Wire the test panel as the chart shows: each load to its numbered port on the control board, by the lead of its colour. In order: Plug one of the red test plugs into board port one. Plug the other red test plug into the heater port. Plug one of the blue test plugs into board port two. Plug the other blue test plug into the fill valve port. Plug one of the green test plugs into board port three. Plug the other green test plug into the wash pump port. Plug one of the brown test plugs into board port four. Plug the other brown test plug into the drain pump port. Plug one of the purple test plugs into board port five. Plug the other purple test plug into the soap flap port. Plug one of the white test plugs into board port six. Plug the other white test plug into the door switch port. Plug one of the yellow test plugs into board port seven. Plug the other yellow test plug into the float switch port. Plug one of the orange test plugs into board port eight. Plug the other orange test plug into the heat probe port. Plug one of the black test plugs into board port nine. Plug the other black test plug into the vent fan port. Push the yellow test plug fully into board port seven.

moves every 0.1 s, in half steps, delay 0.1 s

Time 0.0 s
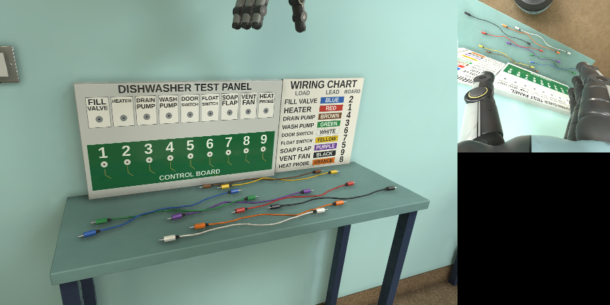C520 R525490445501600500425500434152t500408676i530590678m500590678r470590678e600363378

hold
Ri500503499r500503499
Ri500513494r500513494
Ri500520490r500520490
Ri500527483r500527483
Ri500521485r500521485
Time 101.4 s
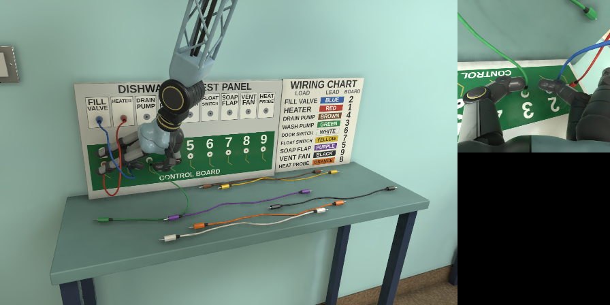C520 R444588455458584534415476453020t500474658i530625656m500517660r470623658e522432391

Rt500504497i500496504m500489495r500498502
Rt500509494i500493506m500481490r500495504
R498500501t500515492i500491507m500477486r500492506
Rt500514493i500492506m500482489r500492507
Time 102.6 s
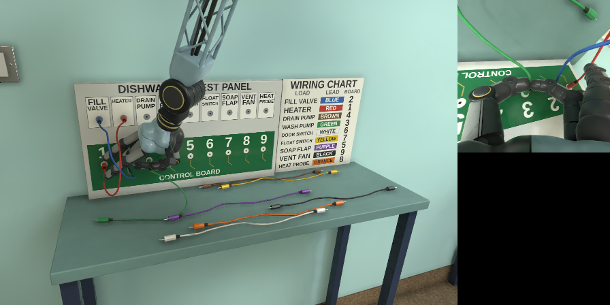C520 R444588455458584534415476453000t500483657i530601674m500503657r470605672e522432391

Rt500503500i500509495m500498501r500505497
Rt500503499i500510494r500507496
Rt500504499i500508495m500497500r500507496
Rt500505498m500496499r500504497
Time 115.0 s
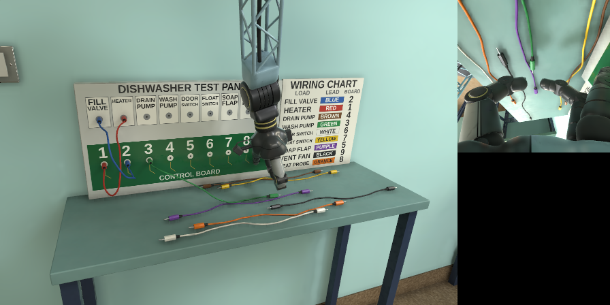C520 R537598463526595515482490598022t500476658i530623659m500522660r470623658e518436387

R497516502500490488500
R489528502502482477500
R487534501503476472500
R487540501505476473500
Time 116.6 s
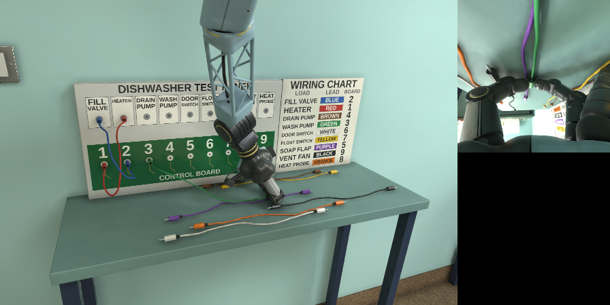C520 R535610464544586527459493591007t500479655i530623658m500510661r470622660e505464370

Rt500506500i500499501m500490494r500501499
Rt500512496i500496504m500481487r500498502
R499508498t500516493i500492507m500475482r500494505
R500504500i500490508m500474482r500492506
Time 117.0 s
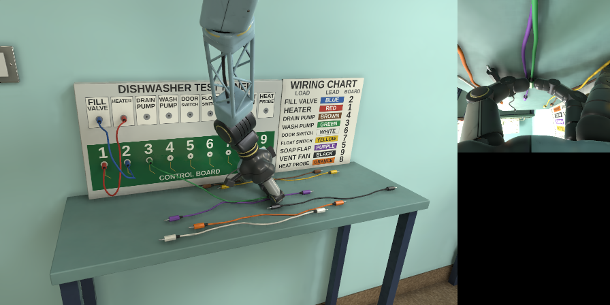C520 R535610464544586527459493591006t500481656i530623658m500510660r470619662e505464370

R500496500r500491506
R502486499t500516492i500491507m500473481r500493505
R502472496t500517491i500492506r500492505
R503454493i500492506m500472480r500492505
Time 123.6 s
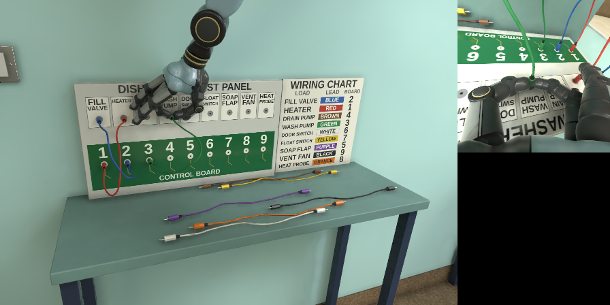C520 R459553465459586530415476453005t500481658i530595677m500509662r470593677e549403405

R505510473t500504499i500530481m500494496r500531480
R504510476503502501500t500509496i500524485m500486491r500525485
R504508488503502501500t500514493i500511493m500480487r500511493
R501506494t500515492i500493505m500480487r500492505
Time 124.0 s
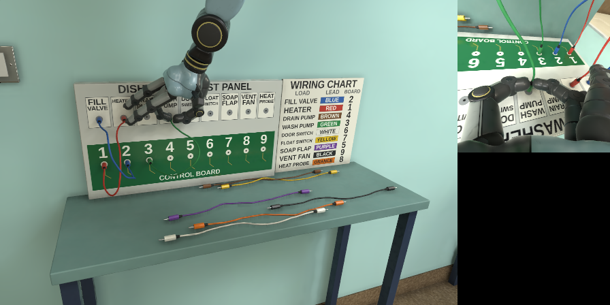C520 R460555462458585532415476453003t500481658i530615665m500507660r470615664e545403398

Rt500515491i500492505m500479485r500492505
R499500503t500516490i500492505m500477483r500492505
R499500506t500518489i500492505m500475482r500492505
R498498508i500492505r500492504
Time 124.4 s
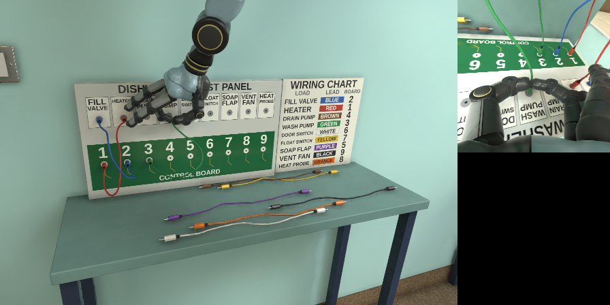C520 R460555461459585533415476454000t500483658i530607670m500506659r470607670e543403396

R496498512i500492505r500492504
R495498518t500519488i500494503r500493504
R492496521
R491496527
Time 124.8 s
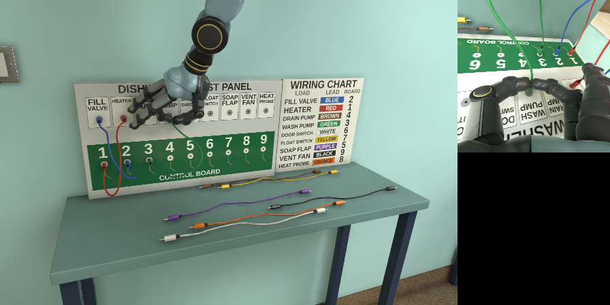C520 R460555461459585533414476454000t500483659i530598675m500506660r470597675e544403397

R490496530i500498501m500474481r500498501
R494496528
hold
hold
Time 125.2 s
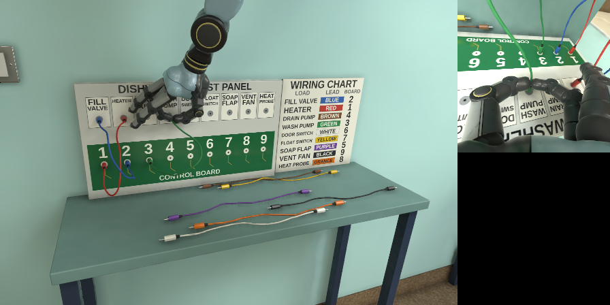C520 R460554463459585533414476454000t500483659i530596676m500505659r470595676e545404399

hold
R496502509
R498504504
R500504500
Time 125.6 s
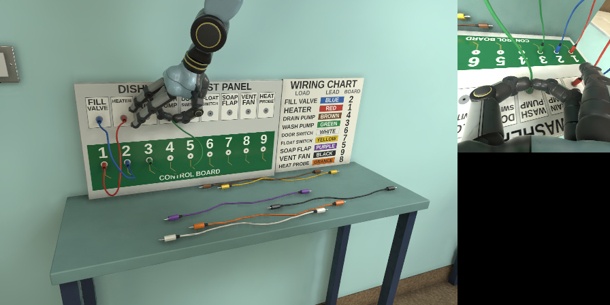C520 R460555463459585533414476454000t500483659i530595676m500505659r470595676e544404398

R502504499t500519488m500475482
R502504499t500513491i500507496m500484489r500507496
R502502496t500502496i500520488m500502497r500519489
Rt500494499i500521487m500515500r500522487
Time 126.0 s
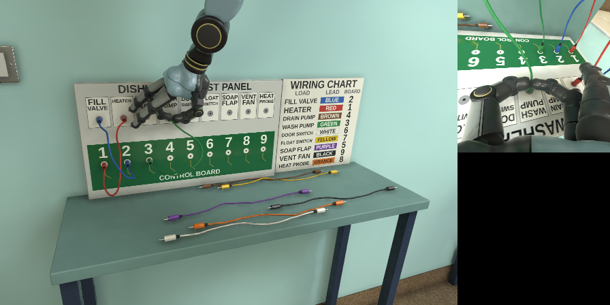C520 R460555463458585533415476454000t500483659i530599674m500505659r470599674e544403397

Rt500492500i500519487m500517501r500517489
Rt500492501i500513490m500515503r500513490
R501500502t500496500m500506501
Rt500502500m500500501
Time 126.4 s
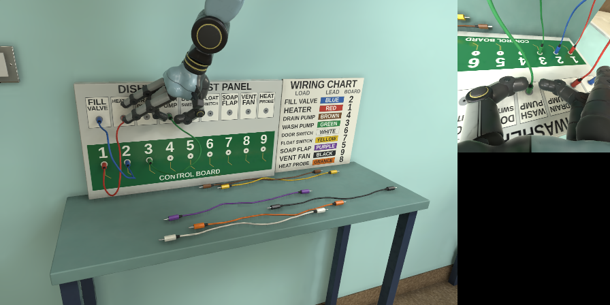C520 R460555462458585533415476454022t500476658i530623659m500522660r470622659e544403397

R503498498t500508500m500495500
R506492494t500507500
R516486492m500495500
R531478490t500503500m500495500
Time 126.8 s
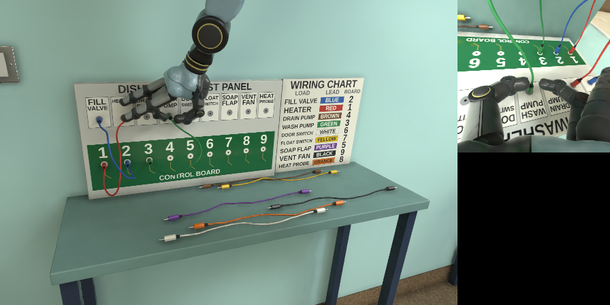C520 R461554462458585533415476454013t500482658i530625657m500518660r470624657e545402396

R556474491t500498500m500499500
R579474495t500503497i500498501m500493496r500499501
R602486504500500500500t500501500i500500499m500498500r500500499
R618502518t500502499i500499500m500496499r500499500
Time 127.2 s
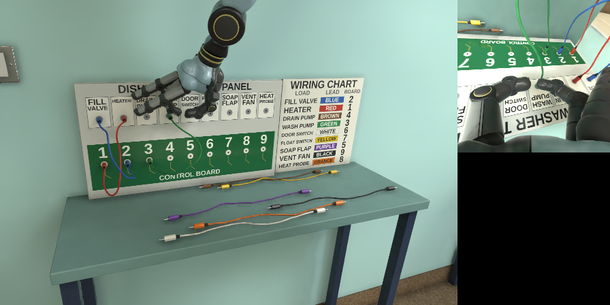C520 R474549460458585533415476453006t500484657i530623658m500513658r470624658e552393393

R628522530502498499500t500507497i500496504m500490495r500497502
R632538540t500501500i500501500m500499500r500503497
R630552548500498500500t500499501i500502499m500503502r500508493
R627562552500496500500t500498502m500505503
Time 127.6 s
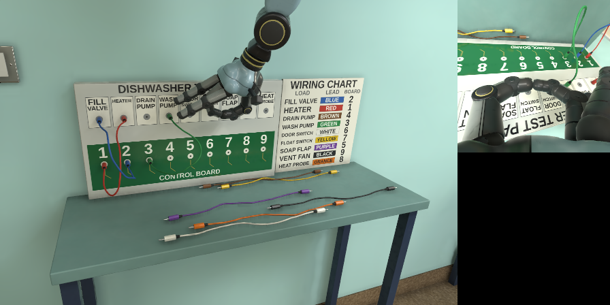C520 R500554467458584533415476452000t500487656i530623658m500509658r470618663e558393401

R626566553502496499500r500505496
R626566553i500501499r500501499
R626566553502498499500
R627566555502498499500
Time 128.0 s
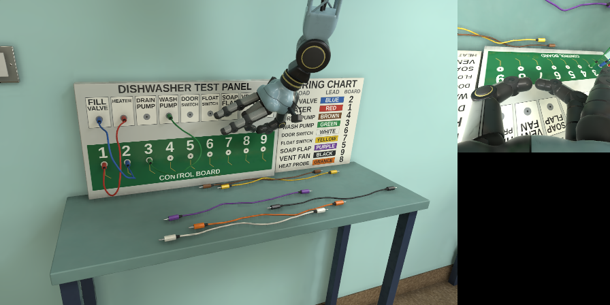C520 R527568478457584533416477450004t500485658i530624658m500512660r470624657e563402417

R627566555502496499500e528560579
R626566553e536564579
R625566551502498499500
R626566553503498501500
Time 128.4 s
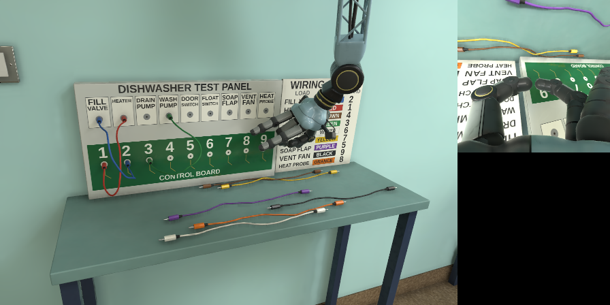C520 R553582489457584533418478448004t500485658i530623658m500513660r470625657e570416434

R620562552503496501500
R612560550
R592554548502498499500
R569548546
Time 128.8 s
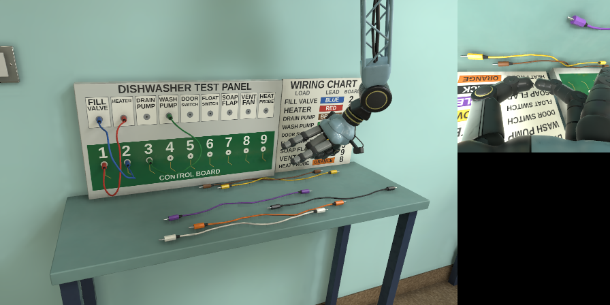C520 R577595500455583532419478446004t500485658i530623658m500513660r470625657e583430448

R544538541
R524528534
R509518525
R499510517
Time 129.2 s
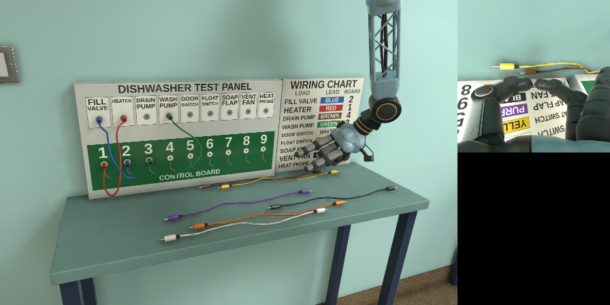C520 R585602509455583533419478445004t500485658i530623658m500513660r470625657e587438454

R498506508
R498502504
hold
hold
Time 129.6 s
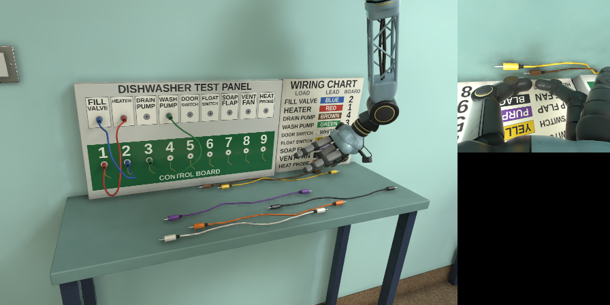C520 R585604511456583533419478445004t500485658i530623658m500513660r470625657e587439454

R500502500
R501510502
R502520506
R502528506500498500500
R503530505
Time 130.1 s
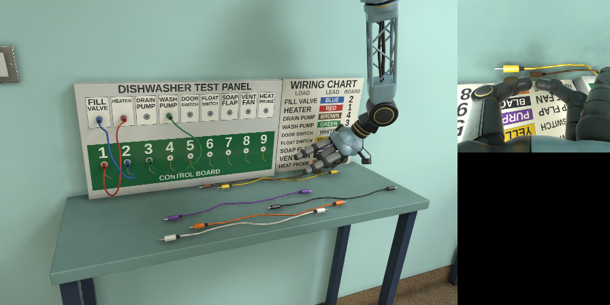C520 R585606511456583533419478445004t500485658i530623658m500513660r470625657e587442455

R504524495
R507514484
R510506463
R514506447
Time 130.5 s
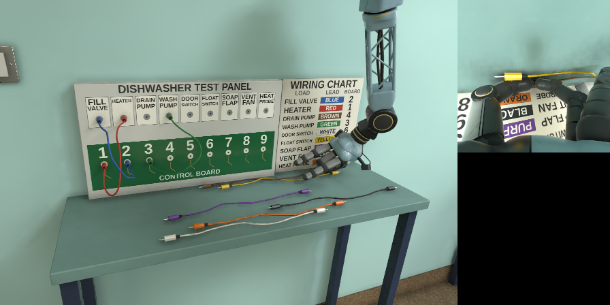C520 R586610510455583533420479445003t500486657i530623658m500513660r470625657e587445456

R514506437
R516506431t500498501
R514504428t500498502
R515506429t500497502
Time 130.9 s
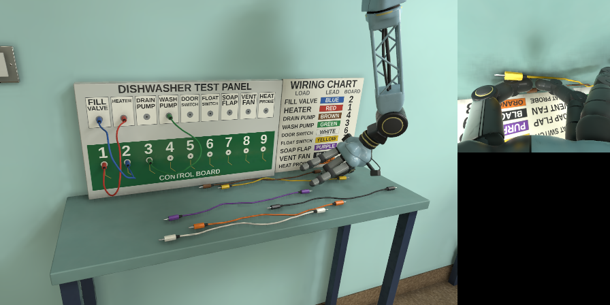C520 R590610497456583533419479445003t500486657i530623658m500513660r470625657e585443455

R515506429
R516504431
R510498441
R505490459t500497503
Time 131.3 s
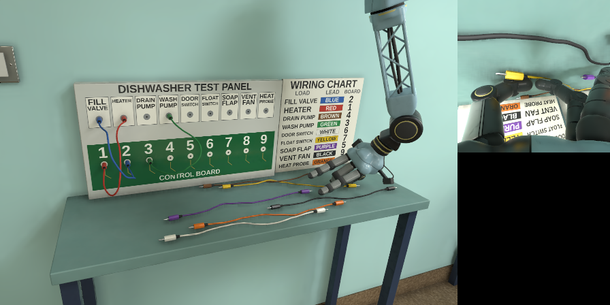C520 R593610483456583533419479445004t500485657i530623658m500513660r470625657e584443454

R494474487
R482460516t500501500
R464460544500500500500
R446468565
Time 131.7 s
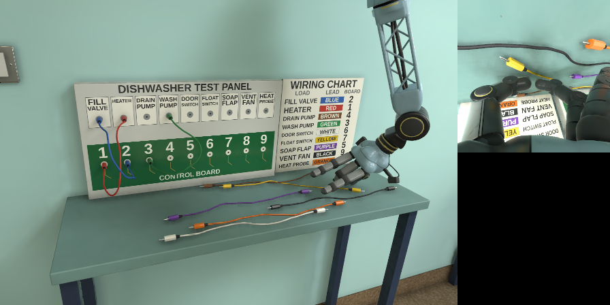C520 R590604482455583533419479445006t500484659i530623658m500513660r470625657e583436451

R432480583t500501499
R427492591
R433504585
R443510571
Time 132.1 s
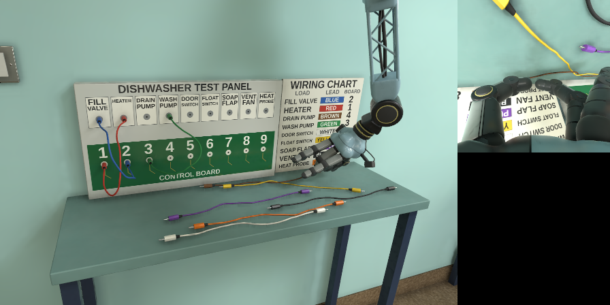C520 R577601500456583533419479445005t500485658i530623658m500513660r470625657e580434450

R459510552
R474508533
R486504516
hold
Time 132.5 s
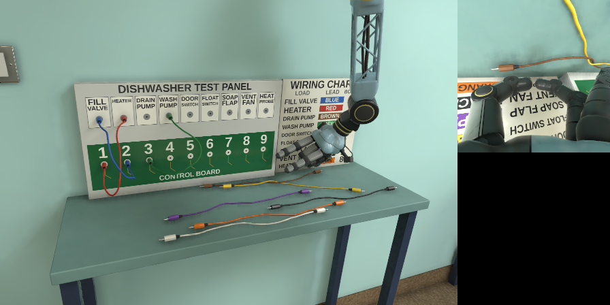C520 R569603509456584532419479445005t500485658i530623658m500513660r470625657e580437450

R500500500
hold
hold
R501510502
R502520506
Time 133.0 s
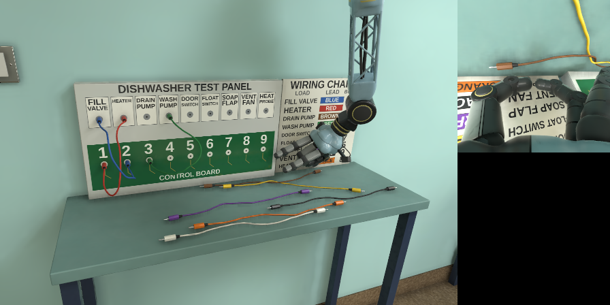C520 R568604510456583533419479445005t500485658i530623658m500513660r470625657e579438451

R502530511
R504530510501502502500
R504524500
R506516487
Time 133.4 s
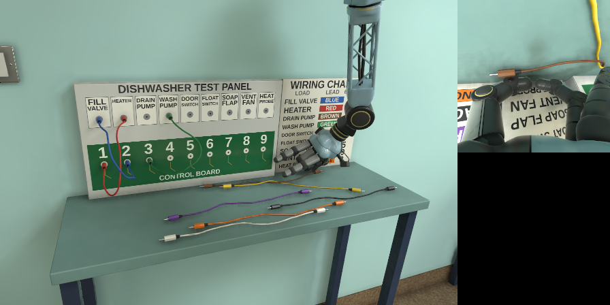C520 R569609511456583533419479445005t500485658i530623658m500513660r470625657e580443452

R511506469
R517506449
R522506437
R525506435
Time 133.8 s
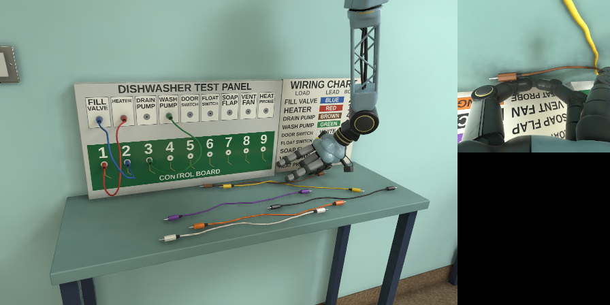C520 R572610504456583534419479445003t500486657i530623658m500513660r470625657e578443452

R525504435t500498501
R524502437t500498502
R517492452
R508480471t500498502
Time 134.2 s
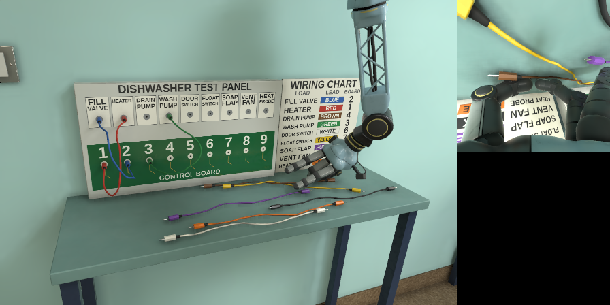C520 R577610491456583534419479445004t500485657i530623658m500513660r470625657e577442451

R504474491t500499500
R500472500t500498499m500502500
R502476499497504499500t500495499m500506500
R506478494496512498500t500492500m500509501
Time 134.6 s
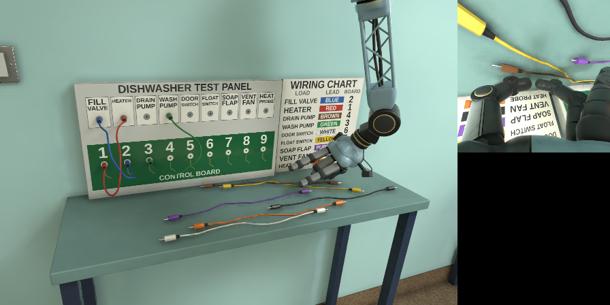C520 R577605489455583534419479445006t500484658i530623658m500513660r470625657e577437449

R509478492495530496500
R514480491494550494500m500504500
R516486495493564493500t500498500
R516492499490572492500
